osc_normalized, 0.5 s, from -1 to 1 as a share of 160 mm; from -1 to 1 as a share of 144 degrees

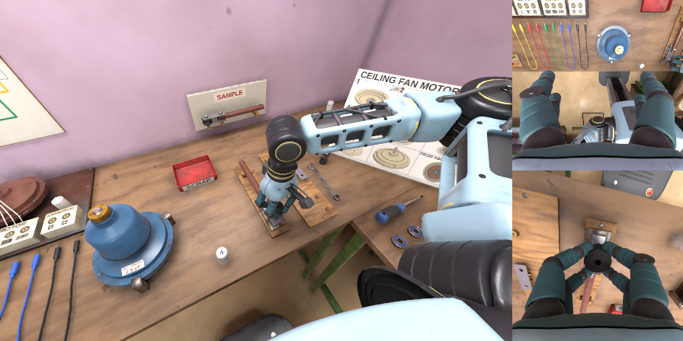R 353 -198 77, -1 0 -100, -22 97 0, 10, tips 19 -13 130, 19 14 131, -19 11 130, -19 -11 130. L 412 240 459, 0 0 -100, 0 -100 0, 112, tips 19 66 131, 19 -66 131, -19 -66 131, -19 66 131. Base. Head -25 47. Camera 125 -34 515, 62 -29 -73, -42 -91 0

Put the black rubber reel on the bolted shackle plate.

[0.000, 0.002, -0.036, 0.000, 0.000, 0.000, 1.00, 0.000, 0.000, 0.000, 0.000, -0.008, -0.006, 0.000, 0.000, 0.000, 0.000, 0.000, 0.000, 0.000, 0.000, 0.000, 0.000, 0.000, 0.000, -1.00, 0.000, 0.000, 0.000, 0.000, 0.000, 0.000, 0.000, 0.000, 0.000, 0.000, 0.000, 0.000, 0.000, 0.000, 0.000, 0.000, 0.000]
